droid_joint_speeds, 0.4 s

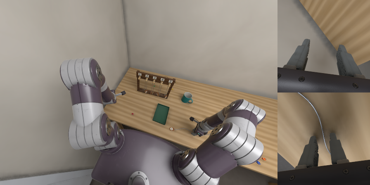R joints 31 42 43 87 -1 9 81, 351 -361 802, -2 1 -100, 93 -35 -2, 27. L joints 27 -7 46 129 1 -28 89, 362 347 1019, 56 30 -77, -68 -36 -64, 57. Torso joints 768. Camera 12 22 1635, 57 19 -80, 31 -95 0

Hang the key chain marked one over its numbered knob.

[0.00, 0.07, 0.01, -0.05, 0.00, -0.03, 0.00, 0.72, 0.00, 0.00, 0.00, 0.00, 0.00, 0.00, 0.00, 0.40, 0.000]
